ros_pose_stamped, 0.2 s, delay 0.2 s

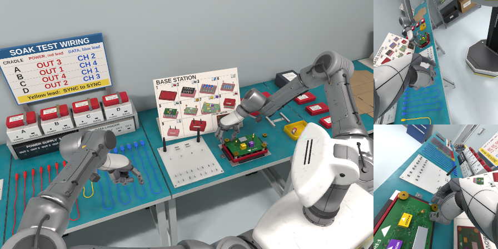R 640 -235 53, 0 0 -100, 38 92 0, 26, tips 15 29 134, 26 71 135, 7 72 135, -11 44 72. L 512 322 231, 0 14 -99, -6 99 14, 0, tips 27 -85 102, 31 -119 131, 6 -44 70, -11 -41 63. Base. Camera -113 455 998, 65 -40 -65, -54 -84 -1
right_pose: {position: {x: 0.6402, y: -0.2348, z: 0.0528}, orientation: {x: -0.194, y: -0.981, z: -0.002, w: 0.001}}
right_gripper: {position: 0.0259}
right_thumb: {thumb_x: 0.0151, thumb_y: 0.0293, thumb_z: 0.1339}
right_index: {index_x: 0.0258, index_y: 0.0711, index_z: 0.1352}
right_middle: {middle_x: 0.0073, middle_y: 0.0716, middle_z: 0.1354}
right_ring: {ring_x: -0.0108, ring_y: 0.0438, ring_z: 0.0715}
left_pose: {position: {x: 0.5122, y: 0.3216, z: 0.2307}, orientation: {x: -0.032, y: 0.997, z: 0.072, w: 0.003}}
left_gripper: {position: 0.0000}
left_thumb: {thumb_x: 0.0272, thumb_y: -0.0853, thumb_z: 0.1023}
left_index: {index_x: 0.0312, index_y: -0.1188, index_z: 0.1309}
left_middle: {middle_x: 0.0056, middle_y: -0.0436, middle_z: 0.0703}
left_ring: {ring_x: -0.0106, ring_y: -0.0411, ring_z: 0.0633}
base: {forward: 0.0000, left: 0.0000, turn_left: 0.000}

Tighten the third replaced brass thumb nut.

right_pose: {position: {x: 0.6408, y: -0.2331, z: 0.0531}, orientation: {x: 0.112, y: -0.994, z: -0.001, w: 0.000}}
right_gripper: {position: 0.0261}
right_thumb: {thumb_x: 0.0156, thumb_y: 0.0295, thumb_z: 0.1339}
right_index: {index_x: 0.0263, index_y: 0.0705, index_z: 0.1352}
right_ring: {ring_x: -0.0108, ring_y: 0.0438, ring_z: 0.0716}
left_pose: {position: {x: 0.5121, y: 0.3216, z: 0.2308}, orientation: {x: -0.032, y: 0.997, z: 0.073, w: 0.003}}
left_thumb: {thumb_x: 0.0273, thumb_y: -0.0855, thumb_z: 0.1026}
left_index: {index_x: 0.0312, index_y: -0.1190, index_z: 0.1309}
left_middle: {middle_x: 0.0063, middle_y: -0.0433, middle_z: 0.0696}
left_ring: {ring_x: -0.0105, ring_y: -0.0402, ring_z: 0.0641}
base: {forward: 0.0000, left: 0.0001, turn_left: 0.000}
